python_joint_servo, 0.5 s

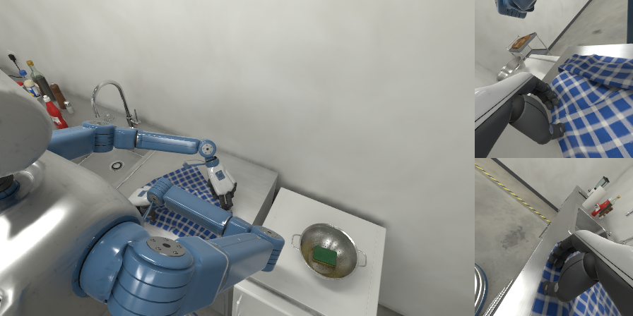R joints 42 18 -88 108 43 -54 -2, 397 194 82, 1 1 -100, 0 100 1, 46, tips 21 33 177, 33 100 178, 9 100 178, -14 58 94, -30 56 85. L joints 57 20 -85 77 97 -61 -71, 623 -63 86, -1 -1 -100, 45 89 -1, 46, tips 21 -33 177, 34 -100 178, 9 -101 178, -14 -57 94, -30 -55 85. Torso joints 637. Camera -10 -437 1149, 63 29 -72, 45 -89 3
right.servo_j([0.725, 0.313, -1.530, 1.882, 0.746, -0.943, -0.037])
right.gripper.move(0.046)
right.move_thumb(0.021, 0.033, 0.177)
right.move_index(0.033, 0.100, 0.178)
right.move_middle(0.009, 0.100, 0.178)
right.move_ring(-0.014, 0.058, 0.094)
right.move_little(-0.030, 0.056, 0.085)
left.servo_j([0.999, 0.350, -1.476, 1.347, 1.698, -1.065, -1.243])
left.gripper.move(0.046)
left.move_thumb(0.021, -0.033, 0.177)
left.move_index(0.034, -0.100, 0.178)
left.move_middle(0.009, -0.101, 0.178)
left.move_ring(-0.014, -0.057, 0.094)
left.move_little(-0.030, -0.055, 0.085)
torso.move(0.637)

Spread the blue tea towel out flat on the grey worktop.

right.servo_j([0.725, 0.314, -1.529, 1.880, 0.749, -0.939, -0.040])
right.move_thumb(0.022, 0.033, 0.177)
right.move_ring(-0.014, 0.058, 0.093)
left.servo_j([0.988, 0.341, -1.475, 1.326, 1.695, -1.060, -1.262])
left.gripper.move(0.045)
left.move_thumb(0.021, -0.034, 0.177)
left.move_index(0.034, -0.098, 0.178)
left.move_middle(0.009, -0.098, 0.178)
left.move_little(-0.029, -0.056, 0.085)
